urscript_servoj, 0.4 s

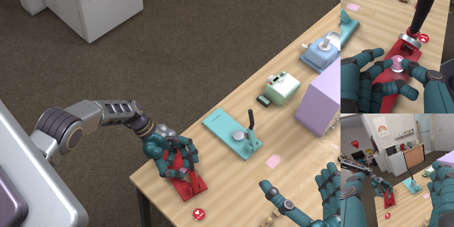R joints 102 30 19 97 66 89 -38, 385 -751 481, 93 36 -7, 32 -90 -29, 202, tips 0 -119 232, 37 116 235, 0 116 235, -37 116 235. L joints -31 86 -16 64 55 53 -35, 616 -403 70, -30 -60 -74, -91 42 3, 24, tips 0 27 231, 37 -52 235, 0 -26 236, -37 34 156. Torso joints 229. Camera -164 -357 1701, 54 1 -84, 3 -100 1
servoj([1.7748, 0.5299, 0.3353, 1.6860, 1.1434, 1.5570, -0.6621]) # right
rq_move(0) # right
set_thumb([0.000, -0.119, 0.232]) # right
set_index([0.037, 0.116, 0.235]) # right
set_middle([0.000, 0.116, 0.235]) # right
set_ring([-0.037, 0.116, 0.235]) # right
servoj([-0.5487, 1.5071, -0.2846, 1.1209, 0.9640, 0.9293, -0.6137]) # left
rq_move(224) # left
set_thumb([0.000, 0.027, 0.231]) # left
set_index([0.037, -0.052, 0.235]) # left
set_middle([0.000, -0.026, 0.236]) # left
set_ring([-0.037, 0.034, 0.156]) # left
set_torso([0.229])

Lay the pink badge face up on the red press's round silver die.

servoj([1.7743, 0.5309, 0.3354, 1.6848, 1.1430, 1.5575, -0.6616]) # right
servoj([-0.5469, 1.5022, -0.2789, 1.1359, 0.9717, 0.9091, -0.6251]) # left
rq_move(243) # left
set_thumb([0.000, 0.019, 0.228]) # left
set_middle([0.000, -0.016, 0.233]) # left
set_ring([-0.037, 0.035, 0.156]) # left
